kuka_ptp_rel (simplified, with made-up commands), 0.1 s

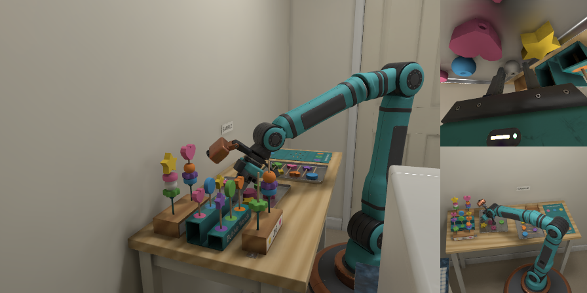R joints -32 -12 123 -2 33 4, 554 305 27, 49 29 -82, -50 87 0, 38. Camera 355 1215 413, 24 -94 -23, -97 -24 -4

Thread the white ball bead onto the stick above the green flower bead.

GRIP(34.6)
